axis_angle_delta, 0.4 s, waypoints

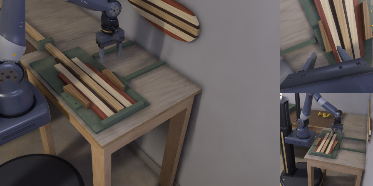R 462 -83 983, 1 -1 -100, -100 7 -1, 70. Base. Camera -167 -933 1670, 53 55 -64, 76 -65 7

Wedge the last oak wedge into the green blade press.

position: 0.0 0.1 4.0; rotation: 0.53 0.84 -0.06 0.5
base: 0.0 0.0 0.0
